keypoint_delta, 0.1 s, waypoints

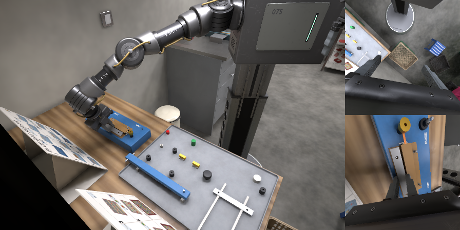R -313 632 685, 23 92 32, 54 -39 75, 19. L 535 249 601, 0 100 0, 100 0 -5, 110. Camera 714, -2 64 77, 100 2 0

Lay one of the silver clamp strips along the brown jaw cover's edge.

R500498502509494511489509483 L501500500500500502499500499
